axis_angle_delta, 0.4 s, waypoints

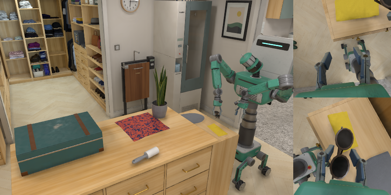R 467 -39 444, 33 41 -85, 78 -63 0, 46. L 375 137 487, 21 0 -98, 0 -100 0, 62. Base. Camera 2014 1304 1465, -46 -80 -40, -87 50 0

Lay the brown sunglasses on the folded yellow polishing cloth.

right position: 7.0 8.6 -4.0; rotation: 0.02 -0.01 1.00 24.1; gripper: 4.4
left position: 0.0 0.1 0.0
base: 0.0 0.0 0.0
